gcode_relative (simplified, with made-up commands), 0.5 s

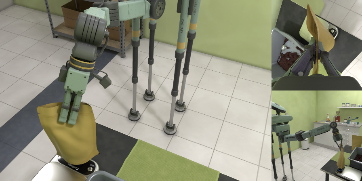R 987 95 983, 44 -12 -89, -80 -49 -34, 2. Camera 1337 476 1514, -67 -33 -67, -45 89 0

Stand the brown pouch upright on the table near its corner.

G91 G1 X-50.8 Y16.8 Z-12.7 A-5.6 B10.3 C-2.5 S0.0
